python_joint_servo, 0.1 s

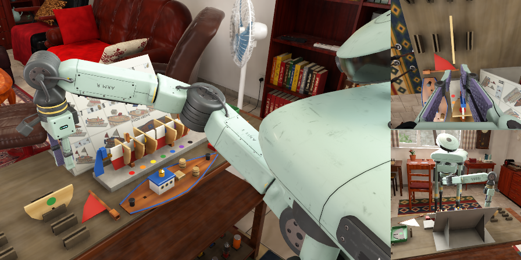R joints -14 109 -81 64 -79 106 -30, 643 446 158, 4 -2 -100, 94 35 3, 20. Torso joints 562. Base. Camera -100 396 653, 80 -33 -51, -37 -93 2
arm.servo_j([-0.243, 1.895, -1.420, 1.120, -1.382, 1.857, -0.520])
arm.gripper.move(0.020)
torso.move(0.562)
base.move(0.000, 0.000, 0.000)

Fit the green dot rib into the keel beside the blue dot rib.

arm.servo_j([-0.302, 1.853, -1.432, 1.074, -1.382, 1.827, -0.560])
